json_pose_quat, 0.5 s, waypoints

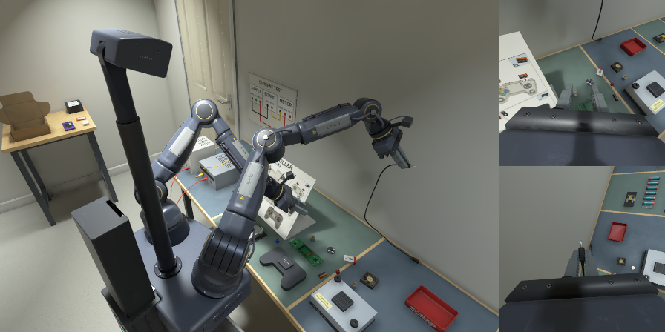R 631 -438 458, 31 -57 -76, -95 -19 -25, 11. L 476 -179 206, 56 -55 -62, -70 -71 0, 34. Base. Camera -269 -634 980, 59 59 -56, 70 -72 -2
{"right": {"position": [0.631, -0.438, 0.458], "rotation": [0.116, 0.700, -0.624, 0.328], "gripper": 0.011}, "left": {"position": [0.476, -0.179, 0.206], "rotation": [0.165, 0.834, -0.342, 0.401], "gripper": 0.034}, "base": [0.000, 0.000, 0.000]}

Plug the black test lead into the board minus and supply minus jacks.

{"right": {"position": [0.623, -0.424, 0.591], "rotation": [0.113, 0.730, -0.490, 0.463], "gripper": 0.000}, "left": {"position": [0.529, -0.282, 0.159], "rotation": [0.165, 0.834, -0.342, 0.402]}, "base": [0.000, 0.000, -0.001]}
